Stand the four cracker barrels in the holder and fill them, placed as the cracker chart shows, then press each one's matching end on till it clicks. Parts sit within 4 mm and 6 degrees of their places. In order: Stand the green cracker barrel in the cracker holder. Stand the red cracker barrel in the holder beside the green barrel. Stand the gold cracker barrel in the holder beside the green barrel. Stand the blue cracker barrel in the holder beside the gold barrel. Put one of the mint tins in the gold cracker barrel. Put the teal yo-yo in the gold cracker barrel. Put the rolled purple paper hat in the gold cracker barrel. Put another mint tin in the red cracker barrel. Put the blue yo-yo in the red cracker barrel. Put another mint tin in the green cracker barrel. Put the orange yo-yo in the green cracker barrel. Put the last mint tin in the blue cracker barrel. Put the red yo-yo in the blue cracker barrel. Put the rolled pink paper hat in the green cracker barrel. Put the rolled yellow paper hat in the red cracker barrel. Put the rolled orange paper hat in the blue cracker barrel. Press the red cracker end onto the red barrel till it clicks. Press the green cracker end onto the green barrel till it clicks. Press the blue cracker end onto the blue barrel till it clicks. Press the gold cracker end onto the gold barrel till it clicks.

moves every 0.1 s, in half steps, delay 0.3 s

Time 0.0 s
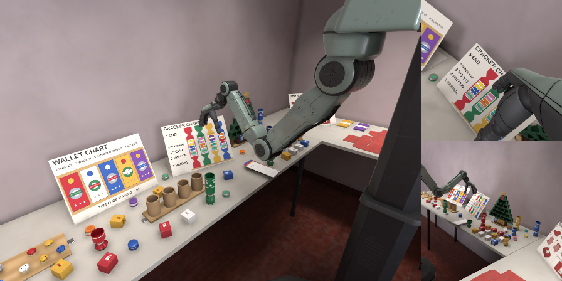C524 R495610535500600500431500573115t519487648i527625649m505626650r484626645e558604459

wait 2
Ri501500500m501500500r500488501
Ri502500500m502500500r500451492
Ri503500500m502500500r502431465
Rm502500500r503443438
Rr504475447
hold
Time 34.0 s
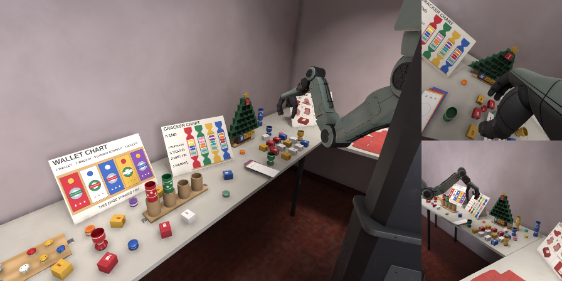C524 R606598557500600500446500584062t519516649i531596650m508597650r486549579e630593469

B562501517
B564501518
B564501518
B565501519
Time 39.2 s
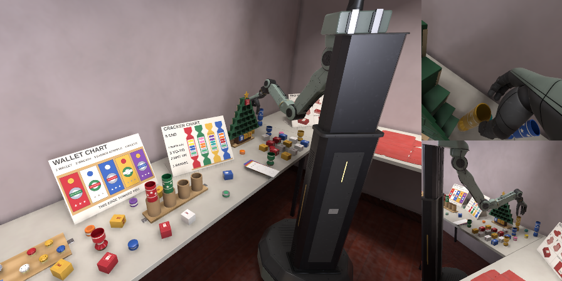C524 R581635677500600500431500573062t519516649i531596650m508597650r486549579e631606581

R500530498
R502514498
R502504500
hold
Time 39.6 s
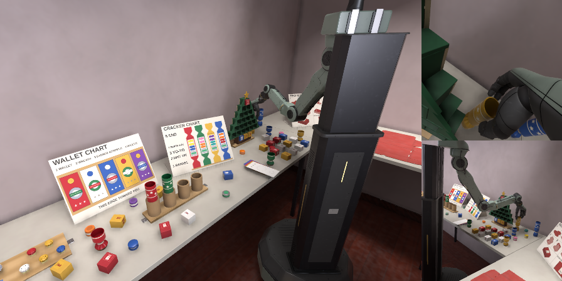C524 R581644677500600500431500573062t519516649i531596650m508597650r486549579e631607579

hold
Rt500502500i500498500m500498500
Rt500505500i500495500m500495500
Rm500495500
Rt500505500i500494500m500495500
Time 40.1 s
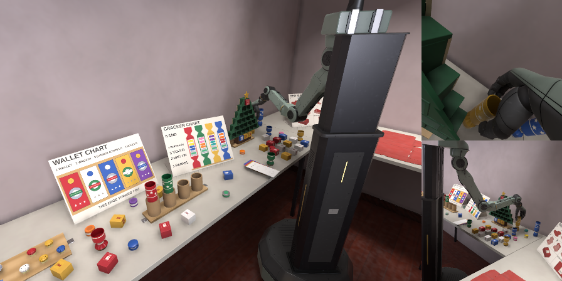C524 R581646677500600500431500573061t519516649i531596650m508597650r486549579e632608578

Rt500504500i500494500m500495500
Rt500504500i500494500m500495500
Rt500504500i500494500m500495500
Rt500504500i500493500m500495500
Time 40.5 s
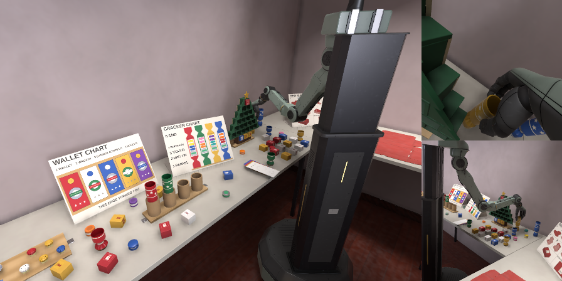C524 R581646677500600500431500573048t520522649i531588650m508590650r486549579e632608578

Rt500499500i500499500m500495500
Rt500502499i500497499m500499499
Rt501507499i499496499m500499499r500500499
Rt501512498i499495499m500498499r500500496
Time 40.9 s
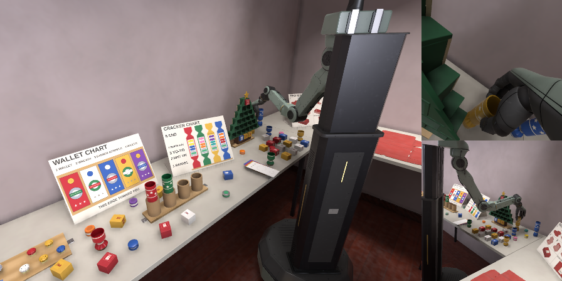C524 R581645677500600500431500573042t519523649i531584651m508584650r486549579e632608578

R500496500t501513498i499494499m500496499
R498474500r500500497
R496446501m500495499r500500497
R492422502502498500500r500500497
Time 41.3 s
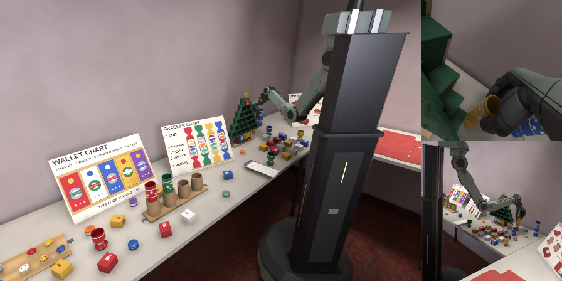C524 R581645677500600500431500573040t519525648i531583650m508584650r486549576e632608578

R486408501504494501500r500501497
R472402502508490500500r500501497
R458402504512486500500
R443410499516482501500r500501497
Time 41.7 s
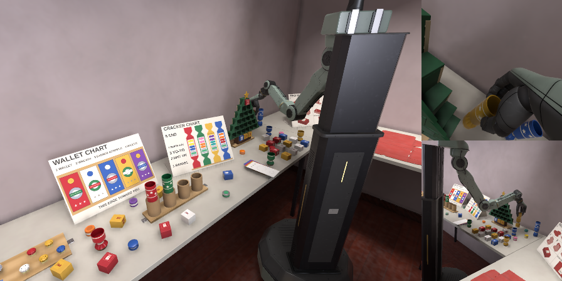C524 R580630677500600502430498571039t519525648i531583650m509584650r486549572e630605582

R433420489520480500500
R425432474520478500500
R420440459516478501500r500501498
R424448444513482502500
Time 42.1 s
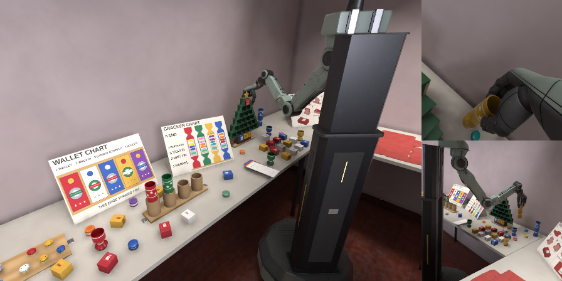C524 R568610677499599515421490561039t519525648i531583650m509584650r486551569e623600586

R428456435509486502500
R432462426505488505500
R435462421503488505500
R441466418501490504500
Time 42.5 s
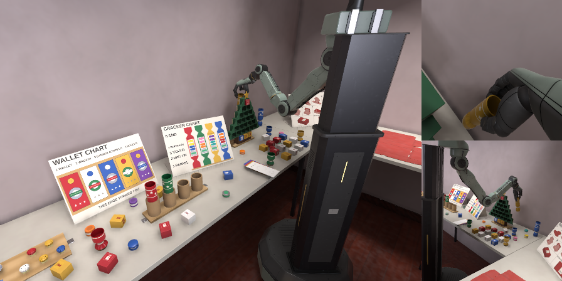C524 R551598667496597525414484548039t519525648i531583650m509584650r486552567e615600583

R442466416499490504500
R444468413499488506500
R446470415499488506500
R448470412497490507500
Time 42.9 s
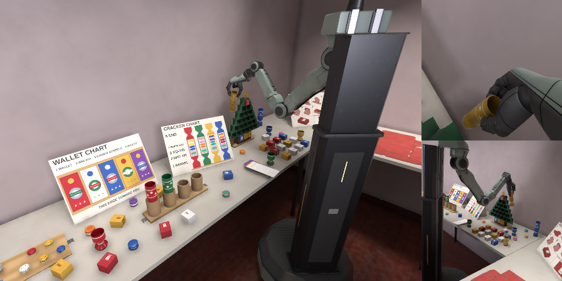C524 R536590649490596526411480541039t519525648i531583650m509584650r486552567e609600577

R448470412497490507500
R449472410495488505500
R451472410495488505500
R453472409495488507500
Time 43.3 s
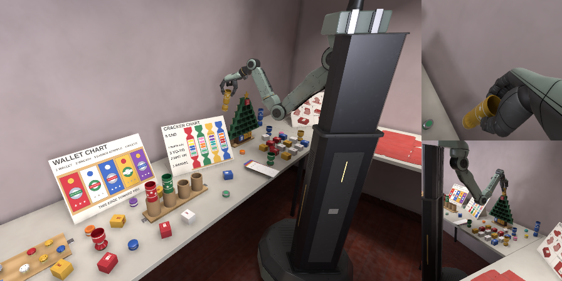C524 R524583629483595525409475533039t519525648i531583650m509584650r486552567e602601571

R453472407493488507500
R455474407493488505500
R455478407493490504500
R455484407491490504500
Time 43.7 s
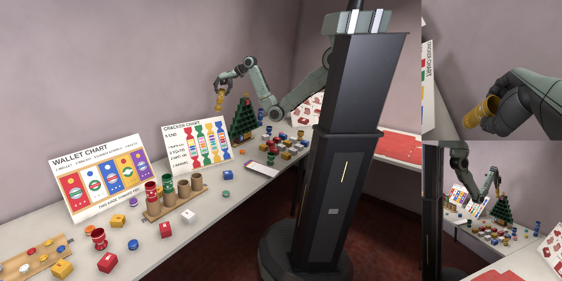C524 R513577609477595520408472526039t519525648i531583650m509584650r486552567e596600565

R455486405489490504500
R457492405487492505500
R457498407484494503500
R457508405482494502500
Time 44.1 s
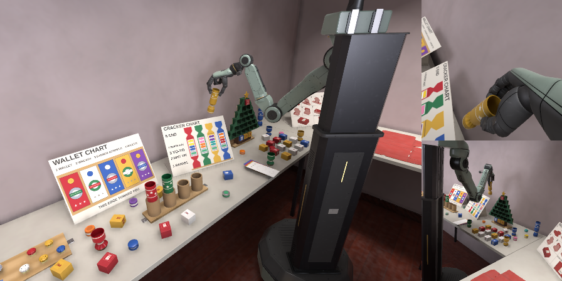C524 R502573588473596512407471521039t519525648i531583650m509584650r486552567e589598557

R457514405482496502500
R457522407484498499500
R459528408485498499500
R459534408485500499500
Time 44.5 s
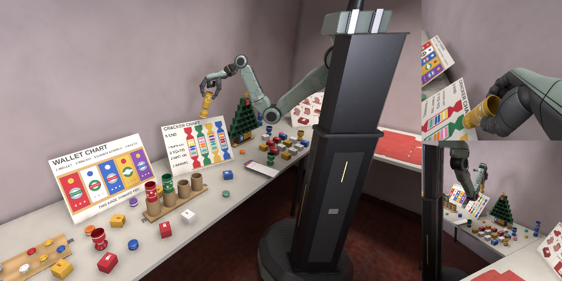C524 R492574566471596499406472521039t519525648i531583650m509584650r486552567e585598548

R461536408487500498500
R463538407489500498500
R465538407493500497500
R467536405495498497500
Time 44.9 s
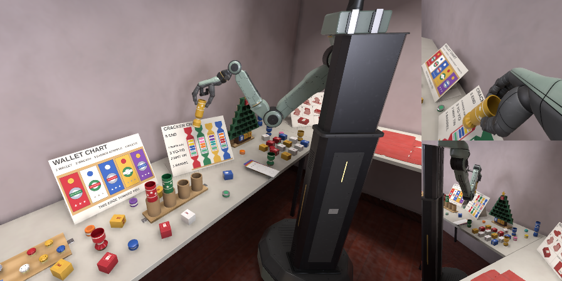C524 R482582545473596488406476523039t519525648i531583650m509584650r486552567e583599538

R466534403495496497500
R464528403497496495500
R464524403496494493500
R464522401496494491500
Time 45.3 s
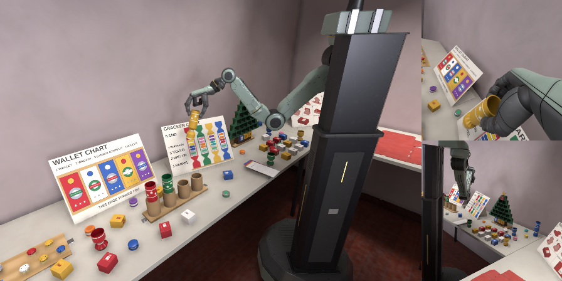C524 R474590524477596484405481523039t519525648i531583650m509584650r486552567e582599528

R466522401498492488500
R472526402498492488500
R479536404498492488500
R485554413498492490500
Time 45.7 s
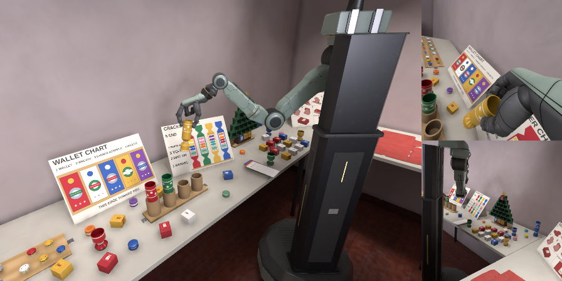C524 R466596502486597481402489519039t519525648i531583650m509584650r486552567e575593519

R490566429498492492500
R497572452499494494500
R499566474
R500556490498498498500
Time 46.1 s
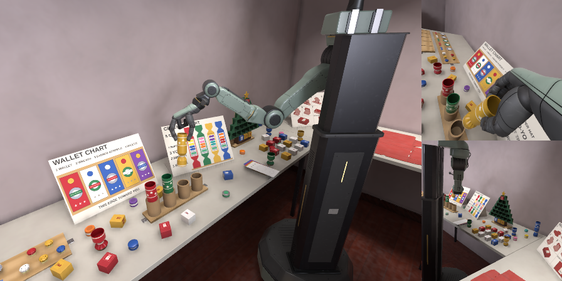C524 R463607483495598479401498513039t519525648i531583650m509584650r486552567e573589511

R502544498
R500524502
hold
hold
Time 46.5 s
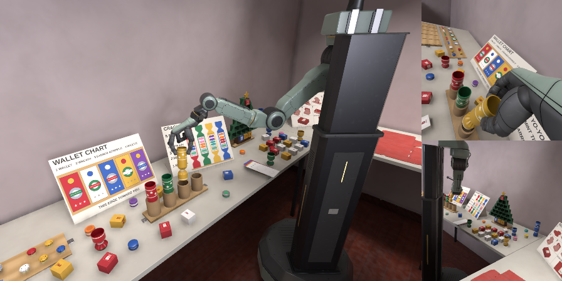C524 R462620479498598478401500511039t519525648i531583650m509584650r486552567e574590510

hold
R502510500500502502500
R502518500
R503514504
R502506510498500502500
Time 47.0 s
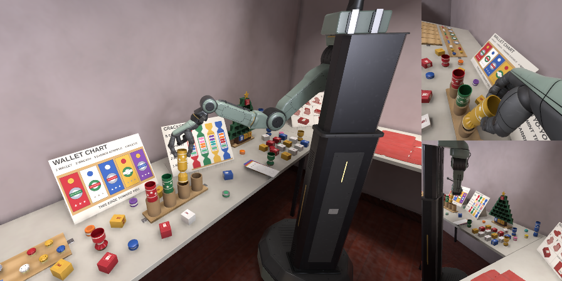C524 R462621479497598478401500511039t519525648i531583650m509584650r486552567e575591510

R502502512
R502500512500500500500
R501500504504500499500
R498502492510500498500
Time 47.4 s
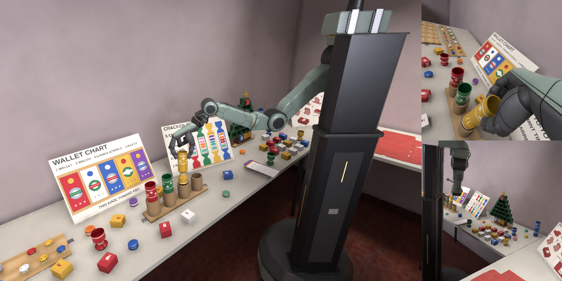C524 R463624480496597478401499512039t519525648i531583650m509584650r486552567e577593511

R498502480516500499500
R498504472520500498500
R499508464522500498500t502510498i500493498m499495498
R497510464522500498500
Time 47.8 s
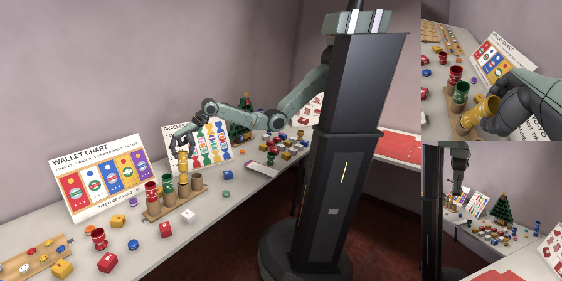C524 R462624480497598482401499512039t519525648i531583650m509584650r486552567e576592509

R498506478514500499500
R498500492
hold
hold
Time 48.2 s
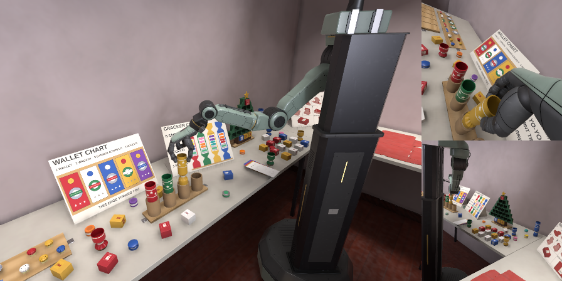C524 R462626474499600498401499512039t520524648i531582650m508583649r486552567e573587501

R502518498502500498500
R501536494504500497500
R499550496
R500554500
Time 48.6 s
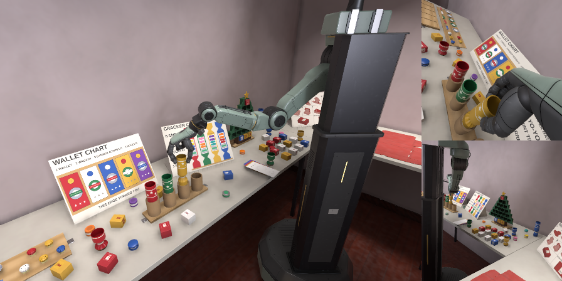C524 R462626474499600498401499512039t520524648i532582650m508583649r486552567e573587501

R500550502
R500540500
R502528500
R502518500
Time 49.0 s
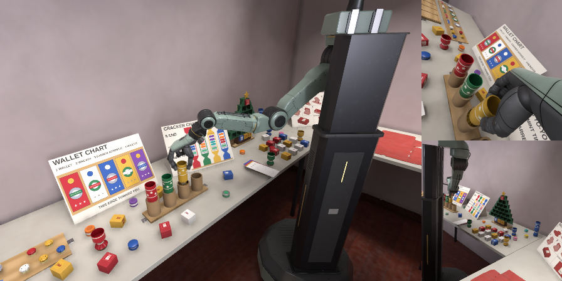C524 R462637473500600500401500512039t520524648i532582650m508583649r486552567e574587501

R500508500
R500502500
hold
hold
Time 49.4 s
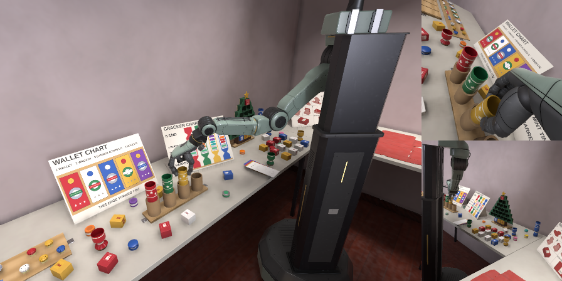C524 R462643473500600500401500512039t520524648i532582650m508583649r486552567e574588501

Rt500505500i499497500m500498500
Rt500501500i500500501m500500501
Rt500499500i500501500m500501500
hold
Rt500499500i500501499m500501499
Ri500501500m500501500
Rt500495500i500505500m500506500r500500501
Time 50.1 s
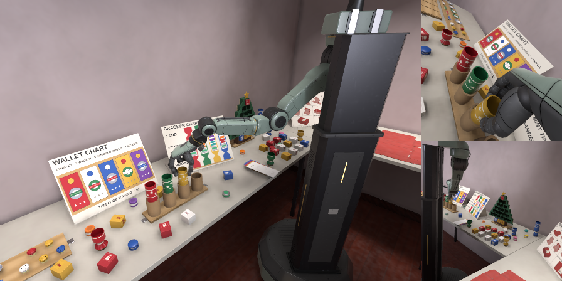C524 R462643473500600500401500512042t520522648i532584650m508584650r486552567e574588501

Rt500492500i500511500m500510500r500498506
Ri499511500m500510500r500497508
Rt500497500r500497508
Rr500499506
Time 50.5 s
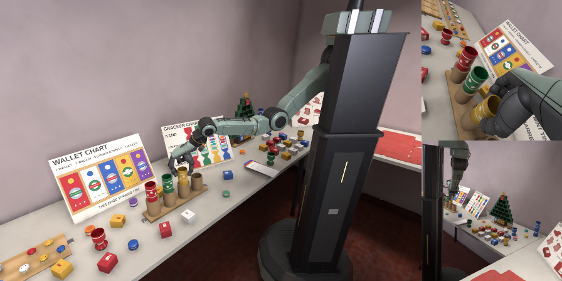C524 R462643473500600500401500512049t520519648i532588650m508589649r486551568e574588501

Rt500501500r500500504
hold
Rr500500501
Rr500500501
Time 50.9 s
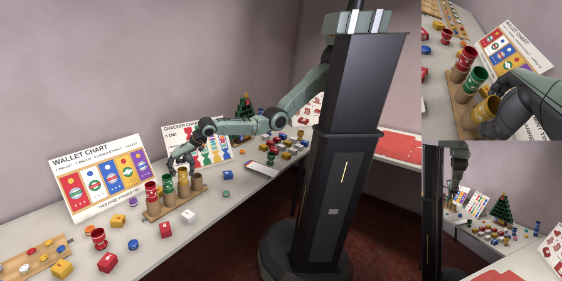C524 R462643473500600500401500512063t519515648i531597650m508597649r486548578e574588501

hold
R500486500
R500462500
R501436504
R502414510
R503406526500504498500
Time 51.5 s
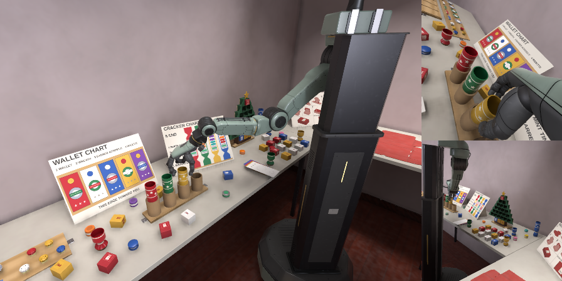C524 R462641473500600500401500512062t519516648i531597650m508597649r486548580e574588501

R504410550500508498500
R506422572500510498500
R509434586502512498500
R511448596502514498500
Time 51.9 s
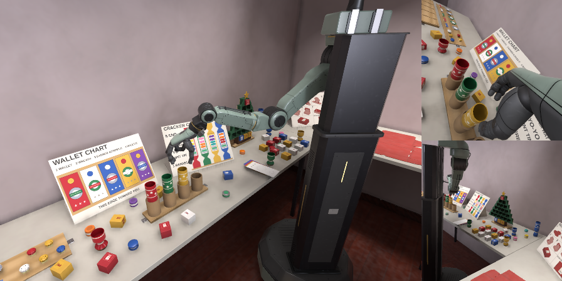C524 R462622477500600499401500514062t520516648i531597650m508597649r486548580e573587503

R514458601502514500500
R517466605502514498500
R519470604500514498500
R521474606500516498500
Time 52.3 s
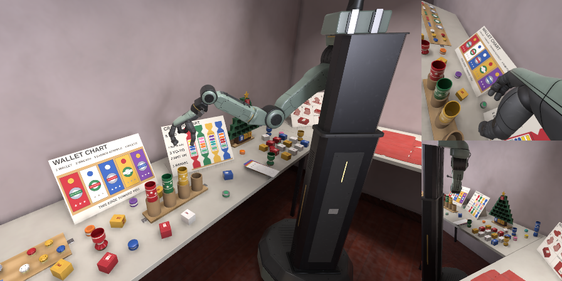C524 R465609496500600500403500523062t519516648i531597650m508597649r486548580e572588511

R523478607502516498500
R525480607502516500500
R525484607502516500500
R527486607502514498500
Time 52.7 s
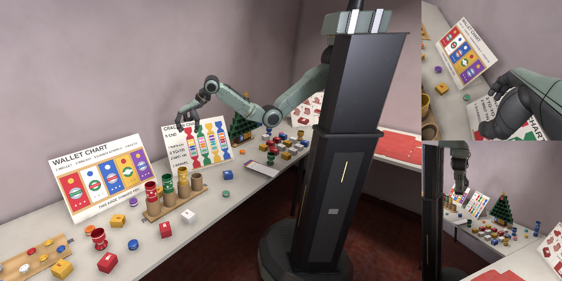C524 R469602519500600499406500534062t519516648i531597650m508597649r486548580e573590520

R531488604500514498500
R533490604500516500500
R535490603502514500500
R536490601502514498500
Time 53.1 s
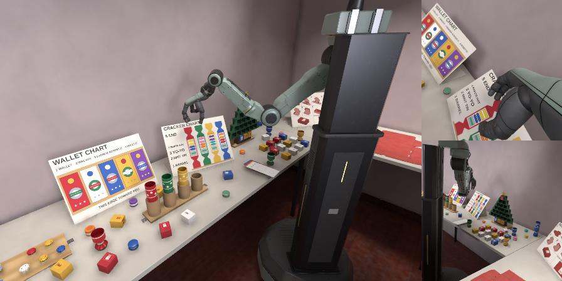C524 R476599542500600500410500544062t519516648i531597650m508597649r486548580e575592531

R536492601500516498500
R538494600500514500500
R541496602502514500500
R544496599502514500500
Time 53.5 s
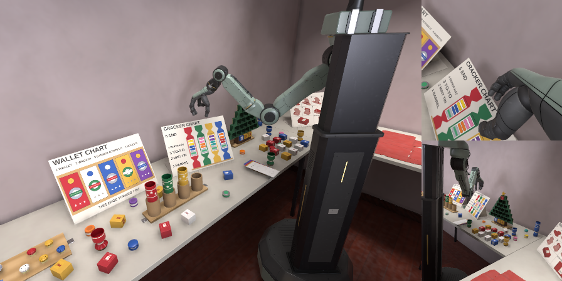C524 R484597565500600499416500554062t519516648i531597650m508597649r486548580e578594541

R546496599502514500500
R535498575500512498500
R515498536
R501498506502502500500
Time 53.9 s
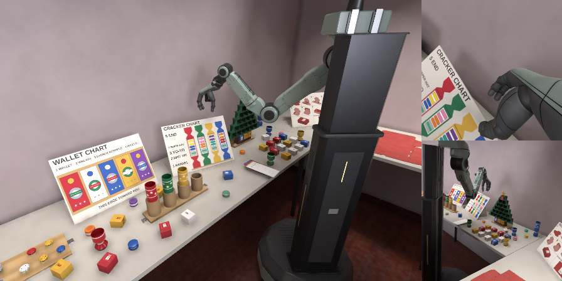C524 R493596587500600500422500563062t519516648i531597650m508597649r486548580e582595551

hold
hold
hold
R523500542500506500500
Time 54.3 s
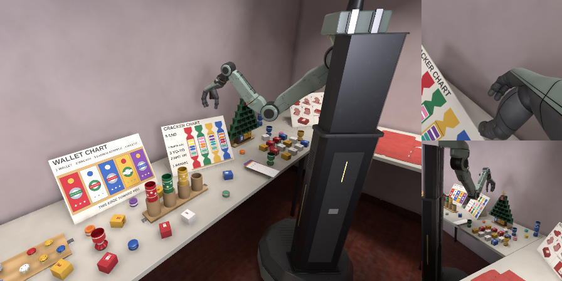C524 R497596594500600500425500566062t519516648i531597650m508597649r486548580e582595553

R543500583500512500500
R552498600500514500500
R554498599500514500500
R554498595500514500500
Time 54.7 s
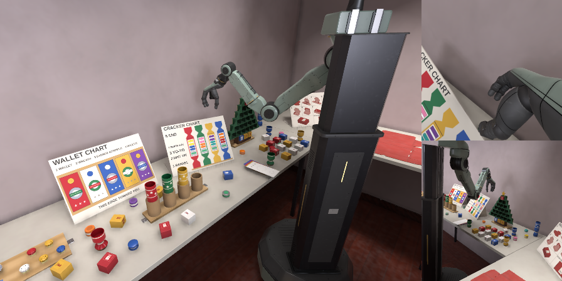C524 R500596600500600500427500568062t520516648i531597650m508597649r486548580e584595557

R555500593500514500500
R557500593500516500500
R559502592502516500500
R561504590502514500500
